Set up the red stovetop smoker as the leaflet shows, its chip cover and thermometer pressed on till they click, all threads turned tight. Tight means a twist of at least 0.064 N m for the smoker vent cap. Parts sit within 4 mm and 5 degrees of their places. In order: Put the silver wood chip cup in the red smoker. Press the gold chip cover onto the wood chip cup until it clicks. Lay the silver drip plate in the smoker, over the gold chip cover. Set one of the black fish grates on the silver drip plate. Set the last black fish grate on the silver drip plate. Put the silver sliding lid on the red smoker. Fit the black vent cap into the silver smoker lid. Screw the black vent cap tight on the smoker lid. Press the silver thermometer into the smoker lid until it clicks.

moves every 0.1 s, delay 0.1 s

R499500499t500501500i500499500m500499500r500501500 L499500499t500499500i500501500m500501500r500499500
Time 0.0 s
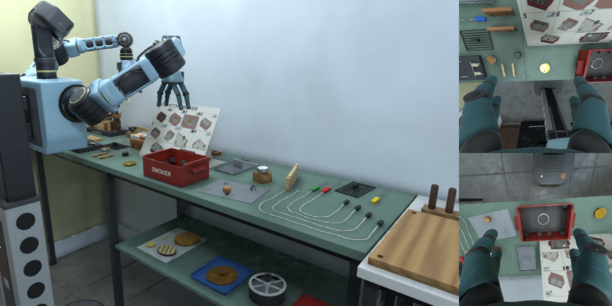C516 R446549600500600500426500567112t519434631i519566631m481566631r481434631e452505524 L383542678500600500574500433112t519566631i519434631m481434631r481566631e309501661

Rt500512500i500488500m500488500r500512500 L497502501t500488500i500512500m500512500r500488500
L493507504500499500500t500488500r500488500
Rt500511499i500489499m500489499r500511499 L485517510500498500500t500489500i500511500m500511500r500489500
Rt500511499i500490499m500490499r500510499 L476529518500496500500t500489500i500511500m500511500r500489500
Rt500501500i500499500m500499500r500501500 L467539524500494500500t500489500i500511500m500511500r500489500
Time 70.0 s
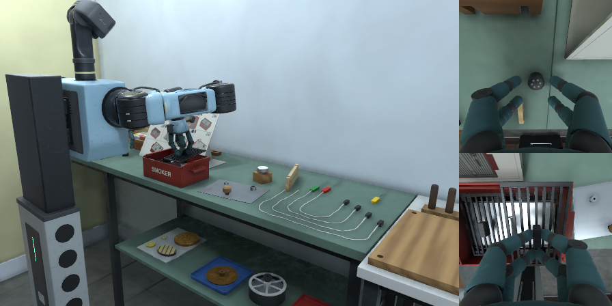C516 R452596603510599507577497436005t518491630i519513631m481505630r481496630e493536537 L368615697500600500577500436042t519529631i519471631m481471631r481529631e315540646

hold
hold
R501500498
R502500498 L501498498
R502500497 L501498497
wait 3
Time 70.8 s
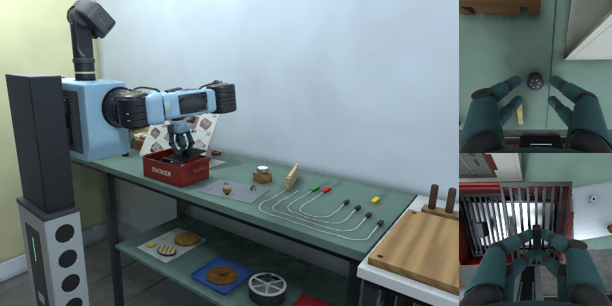C516 R453596602510599507577497436005t518491630i519513631m481505630r481496630e493536537 L368615697500600500577500436042t519529631i519471631m481471631r481529631e314539646

R499503499501500499500
R499507498
R499511498501499499500
R500513498
R499513497
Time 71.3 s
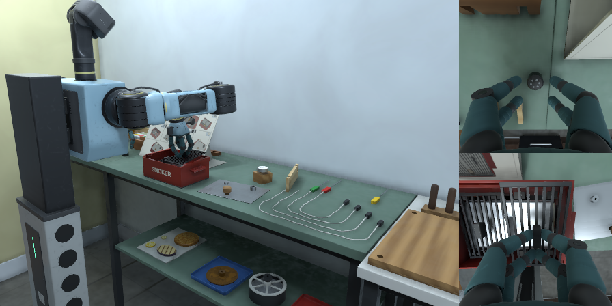C516 R453599602511599508577497436005t518491630i519513631m481505630r481496630e493537537 L368615697500600500577500436042t519529631i519471631m481471631r481529631e314539646

R498512497500500500500
R498513497499500501500
R499514498498500502500
R501515499496500504500
R502514500494500505500
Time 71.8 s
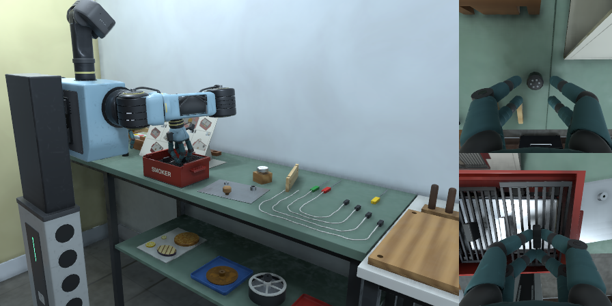C516 R452605602510599506577497436005t518491630i519513631m481505630r481496630e493539538 L368615697500600500577500436042t519529631i519471631m481471631r481529631e314539646

R502512501494500505500
R502510501495500504500
R501507500496500503500
R501505499
R500502499
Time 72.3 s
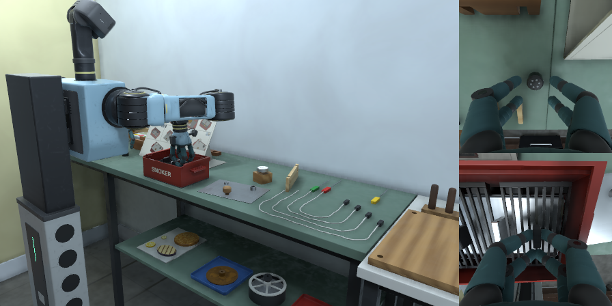C516 R453609602503600499577496437005t518491630i519513631m481505630r481496630e492543539 L368615697500600500577500436042t519529631i519471631m481471631r481529631e314539646

hold
hold
L500506499t500495500i500505500m500504500r500495500
L500512499
L500517499t500495500i500505500m500504500r500495500
L500516499t500495500i500505500m500504500r500495500
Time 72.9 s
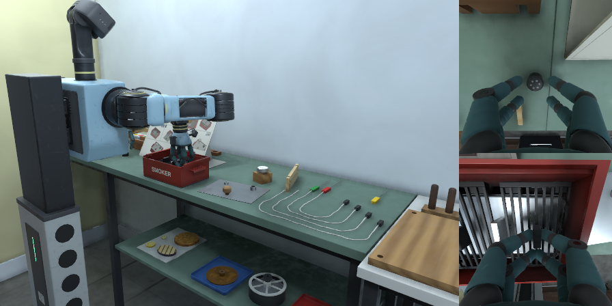C516 R453610602503600498577496437005t518491630i519513631m481505630r481496630e492543539 L368617697500600500577500436035t519525631i519474631m481473631r481526631e315540646

L500514499t500495500i500505500m500504500r500495500
L500512499500500500500t500495500i500505500m500504500r500495500
L500509499t500495500i500505500m500504500r500495500
L500507499t500495500i500505500m500504500r500495500
Lt500495500i500505500m500504500r500495500
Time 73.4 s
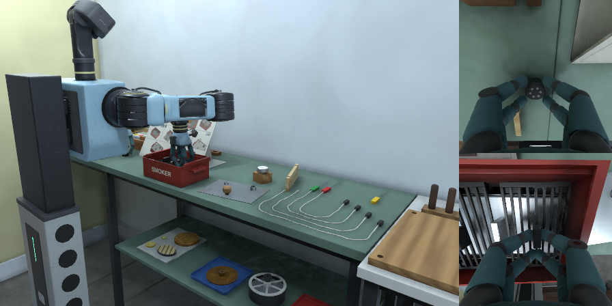C516 R453610602503600498577496437005t518491630i519513631m481505630r481496630e492543539 L368623697500600500577500436019t519517631i519482631m481479631r481518631e317541647

Lt500495500i500505500m500504500r500495500
Lt500495500i500505500m500504500r500495500
Lt500499500i500500499m500504501r500501500
Lt500499500i500503499m500501500r500498500
Lt500495498i500509497m500506498r500492497
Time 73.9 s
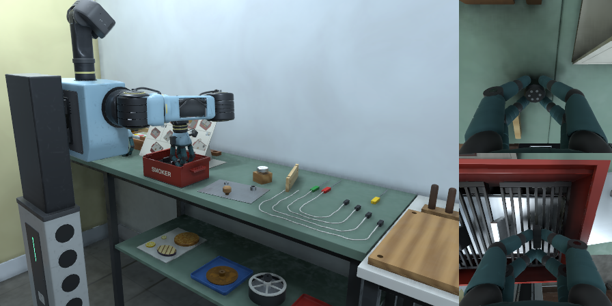C516 R453610602503600498577496437005t518491630i519513631m481505630r481496630e492543539 L368624697500600500577500436012t519512631i519485631m481484631r481515631e317541647

Lt500491496i500515494m500512495r500485494
Lt500489495i500517493m500515493r500483492
hold
Lt499494497i500512495m500511495r500487494
Rt500511495i500479490m500482490r500518490e500501501 L500495498t499496498i500510496m500509497r500490496e503496501
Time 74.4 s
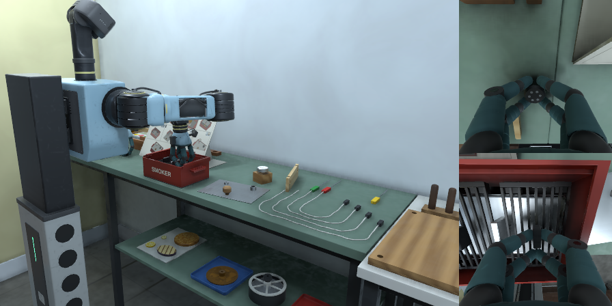C516 R453610602503600498577496437005t518491630i519513631m481505630r481496630e492543539 L368624697500600500577500436005t519509630i519488630m481486630r481512630e317541647

Rt500501500i500501500m500501500r500501500 L500490498
R500496499t500498500i500502500m500502500r500498500 L501478498m500509497r500489496
R500490498t500496500i500504500m500504500r500496500 L501465499i500509497
R502481497t500489500i500509500m500512500r500486500 L500452499
R505472494t500484500i500515499m500517500r500482500 L500445499i500510496m500510496r500488495
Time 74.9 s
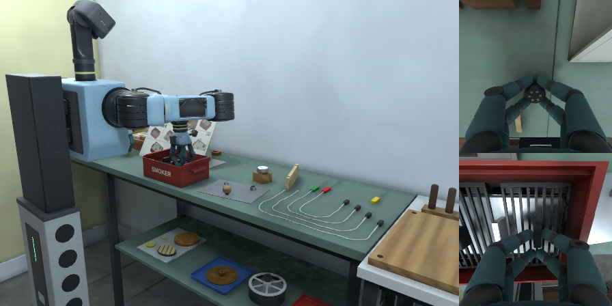C516 R453609602503600498577496437011t518489630i519516631m481508631r481493631e492543539 L368619697500600500577500436006t519510630i519488630m481485630r481513631e316540646

R514470487t500488501i500510500 L500445498t500494498i500512495m500511495r500487494
R527474476500499501500i500503500m500509500r500491500 L500451498t500493497i500514494m500513494r500485493
R541483465500498501500 L500461498t499492497m500513494r500484493
R550491457500496501500 L500472499i500514494m500513495r500485494
R554496454500495501500r500499500 L501483499
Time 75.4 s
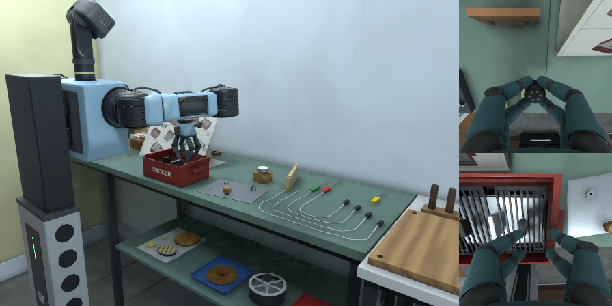C516 R460599596503600499578497437037t518474631i519527631m481525631r481475631e496538530 L368599697501600500577500436005t519509630i519488630m481486630r481512630e313537644

R555499453500494501500e514499435 L500491499t499496498i500510496m500508497r500490496
R555500453500493501500e508498437 Lt499496499
R555500452500493501500
R553504454500494501500 Lr500489495
R550511457500495500500
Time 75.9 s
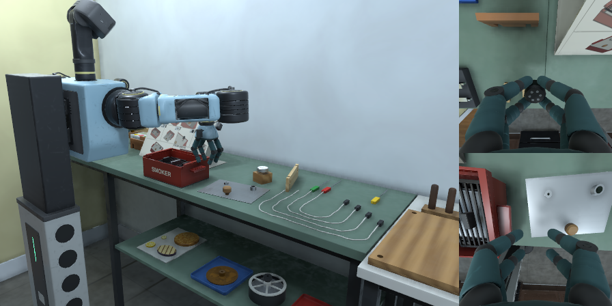C516 R481598578501600500583499444036t518474631i519526631m481525631r481474631e501538504 L368594697500600500577500436006t519510630i519488630m481486630r481513631e313536644

R542521464500496500500
R531531473
R519535483
R510534490
R505527495
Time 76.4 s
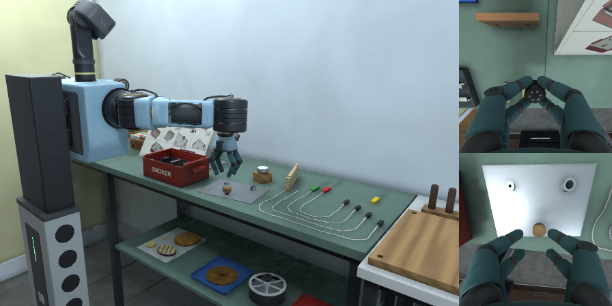C516 R497606564500600500586500448036t518474631i519526631m481525631r481474631e499542488 L369594697500600500577500436006t519510631i519488630m481486630r481513630e313536645

R502519497
R500511498
R499506499
hold
hold
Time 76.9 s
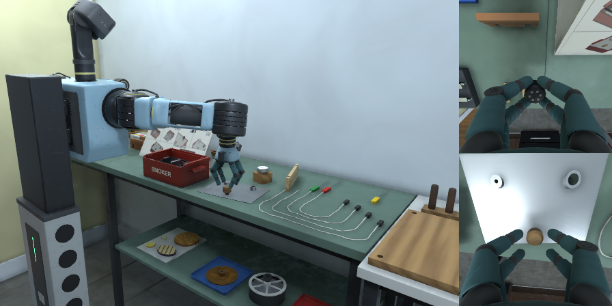C516 R498615563500600500586500449036t518474631i519526631m481525631r481474631e499544488 L369594697500600500577500436006t519510631i519488630m481486630r481513630e313536645

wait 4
L499500499
Lt499495498i500509497
hold
hold
R500506499t500505500i500495500m500496500r500505500
R500512499
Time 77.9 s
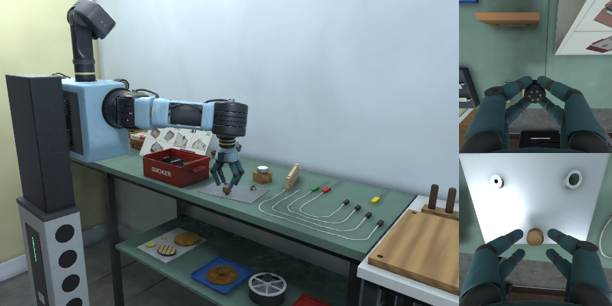C516 R498615563500600500586500449036t518474631i519526631m481525631r481474631e499544488 L368595697500600500577500436006t519510630i519488631m481486630r481512630e313536645

R500517499t500505500i500495500m500496500
R499517499t500505500i500495500m500496500r500505500
R499516498500499500500t500505500i500495500m500496500r500505500
R499513499t500505500i500495500m500496500
R500510499t500505500i500495500m500496500r500505500
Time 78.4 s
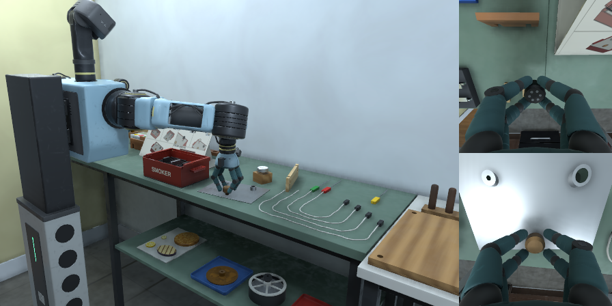C516 R498621563500600500586500449019t518483631i519518631m481519631r481482631e500546489 L368595697500600500577500436006t519510630i519488631m481486630r481512630e313536644

R500507499t500505500i500495500m500496500r500505500
Rt500503500i500495500m500496500
Rt500499500i500495500m500496500r500505500
Ri500495500m500496500r500505500
Ri500498500m500496500r500502500
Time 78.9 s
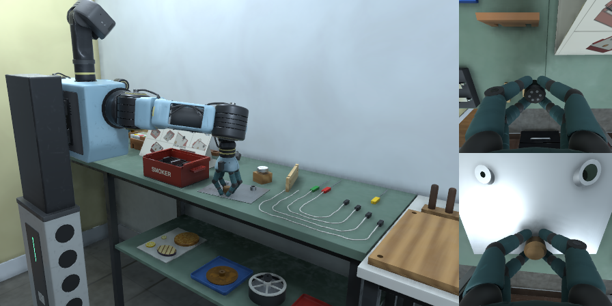C516 R498623563500600500586500449009t518487631i519512631m481514631r481488631e500547490 L368595697500600500577500436006t519510630i519488631m481486630r481512630e313536644

Ri500501500m500496500r500499500
Rm500496500
Rt500503499i500495498m500496499r500505498
Rt500509496i500486494m500489494r500514494
Rt500514494i500478490m500481490r500522490
Rt500513494i500479489m500481489r500522489
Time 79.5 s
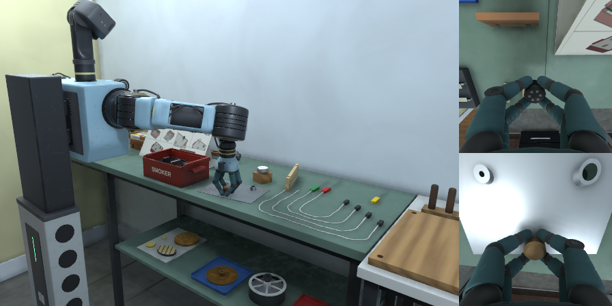C516 R498624563500600500586500449002t518489630i519508630m481508630r481491630e500547490 L368595697500600500577500436006t519510630i519488631m481486630r481512630e313536645

Rm500482490
R499499499
Rr500519490
R499498500t500511495i500480489r500520489
hold
hold
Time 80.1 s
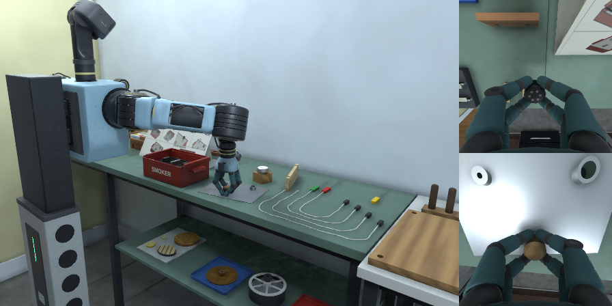C516 R498624563500600500586500449000t519491629i519507630m481507629r481492630e500547490 L368595697500600500577500436006t519510630i519488631m481486630r481512630e313536644

hold
R499491499501500500500
R499482499
R497465499e500486496
R494451499e499483494
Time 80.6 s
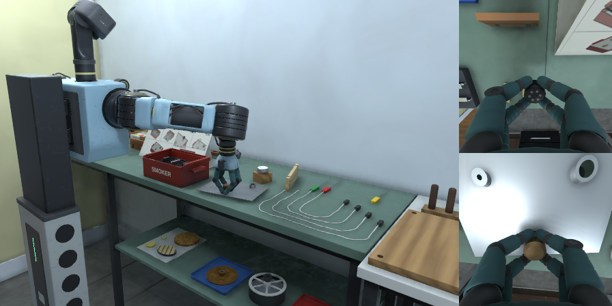C516 R498621563500600500586500449000t519491629i519507630m481507629r481493629e499546489 L368595697500600500577500436006t519510630i519488631m481486630r481512630e313536644

R487440500
R478438501500501500500
R464450503500502500500
R452465504
R440480506500503499500
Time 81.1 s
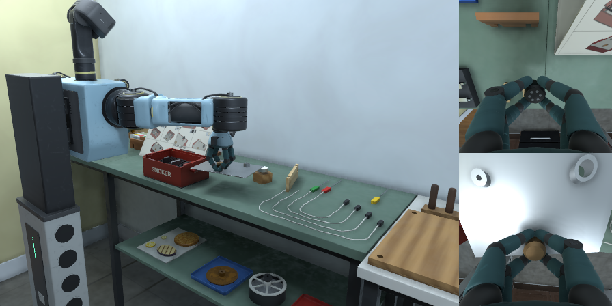C516 R488598564500600500585500448000t520491629i519507630m481507629r481493629e500539489 L368595697500600500577500436006t519510630i519488631m481486630r481512630e313536645

R433489507500504499500
R428494507500505499500e504495541
R427496507500505500500e503492546
R426496506500506500500
R427496506500506500500
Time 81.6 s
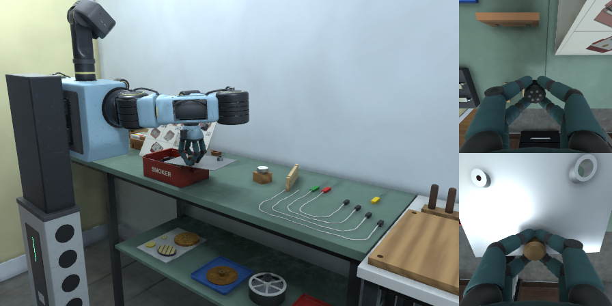C516 R464596568501600499582498443000t520491629i519507630m481507629r481493629e501538500 L368595697500600500577500436006t519510630i519488631m481486630r481512630e313536644

R426497506500506499500
R427497506500505499500
R429498506500505500500
R432499506500504500500
R438500505
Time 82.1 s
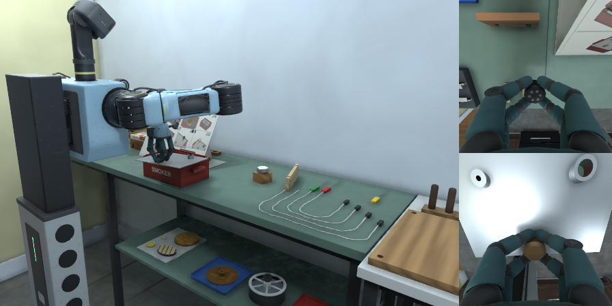C516 R432595572503600498577497437000t520492629i519507630m481507629r481493629e495535532 L368595698500600500577500436006t519510630i519488631m481486630r481512630e313536644

R445500504501502500500
R455501502
R465503502
R476505500501501501500
R486505500
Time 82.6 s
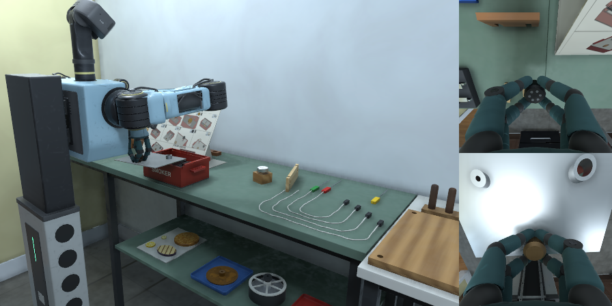C516 R415596574503600498576496435000t520492629i519507630m481507629r481493629e486535548 L368595698500600500577500436006t519510630i519488631m481486630r481512630e313536644

hold
R498501499
hold
hold
hold
R500502499501502499500
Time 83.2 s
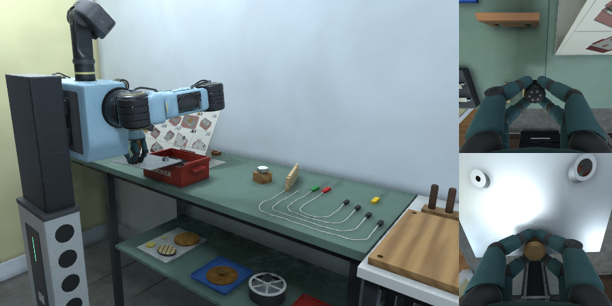C516 R413598574502600498576497435000t520492629i519507630m481507629r481493629e484536550 L368595698500600500577500436006t519510630i519488631m481486630r481512630e313536644

R500506499501503499500
R500508499
R500507499501502500500
R498504500
R497503501
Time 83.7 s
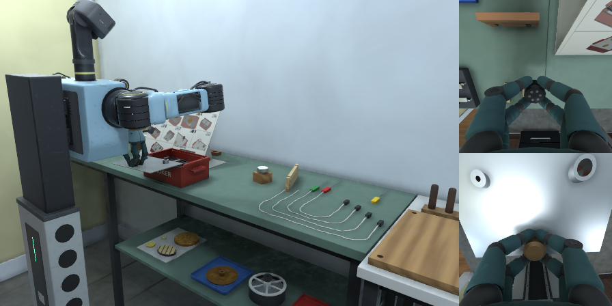C516 R413601575502600498574497433000t520492629i519507630m481507629r481493629e483537551 L368595698500600500577500436006t519510630i519488631m481486630r481512630e313536644

R498502501502500501500
R500503501503500502500
R504502502
R506501504
R507499505
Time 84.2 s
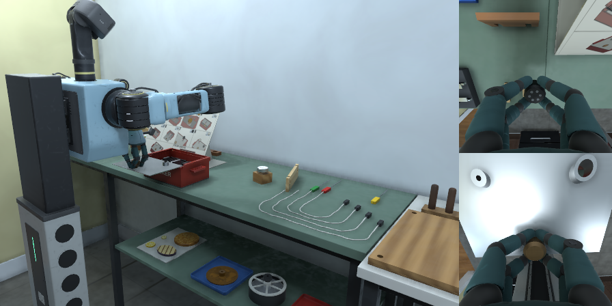C516 R413602576500600500574500432000t520492629i519507630m481507629r481493629e484538550 L368595697500600500577500436006t519510630i519488631m481486630r481512630e313536645

R506499505
R504499504
R503498502
hold
R501498499
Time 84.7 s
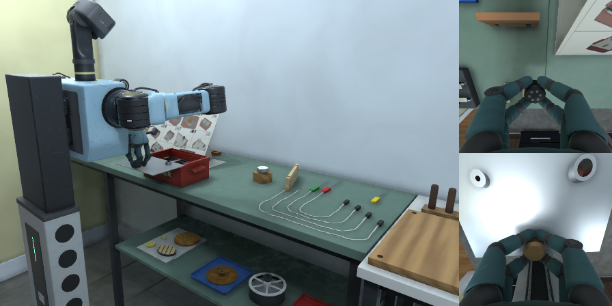C516 R415602578500600501574501432000t520492629i519507630m481507629r481493629e485538549 L368595698500600500577500436006t519510630i519488631m481486630r481512630e313536644

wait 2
R504499503501501499500
R509500509502501499500
R515500517
R520499524
R524498529
